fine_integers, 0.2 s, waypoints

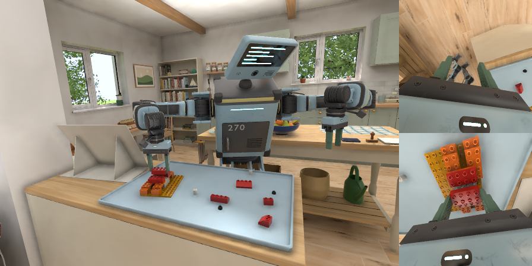R 458 -417 83, -1 0 -100, -12 -99 0, 63. L 409 320 152, 1 1 -100, 57 -82 0, 60. Base. Camera 1280 -174 407, -98 -8 -21, -7 100 -5
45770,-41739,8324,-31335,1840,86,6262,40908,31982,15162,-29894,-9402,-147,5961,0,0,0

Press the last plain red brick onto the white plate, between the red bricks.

46040,-41793,8024,-31406,1844,6,5276,40906,31984,15157,-29895,-9402,-145,5961,-9,-13,-3
